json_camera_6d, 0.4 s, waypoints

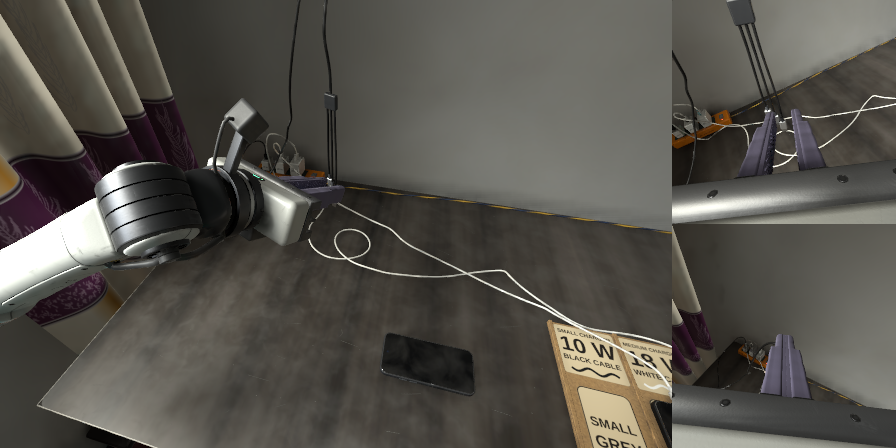R 9 -307 266, -10 -24 96, 99 -9 8, 0. L -12 -51 463, 51 -15 85, 80 45 -40, 22. Base. Head 5 44. Camera 521, 0 -72 -69
{"right": {"position": [0.009, -0.307, 0.266], "rotation": [-0.065, -0.966, -0.249, 0.993, -0.088, 0.082], "gripper": 0.000}, "left": {"position": [-0.012, -0.051, 0.463], "rotation": [0.315, -0.882, -0.350, 0.800, 0.445, -0.403], "gripper": 0.022}, "base": [0.000, 0.000, 0.000], "head": [0.086, 0.768]}

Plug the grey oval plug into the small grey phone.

{"right": {"position": [0.009, -0.307, 0.265], "rotation": [-0.065, -0.966, -0.250, 0.993, -0.088, 0.083], "gripper": 0.000}, "left": {"position": [0.001, -0.055, 0.486], "rotation": [0.315, -0.882, -0.351, 0.799, 0.446, -0.404], "gripper": 0.022}, "base": [0.000, 0.000, 0.000], "head": [0.087, 0.766]}
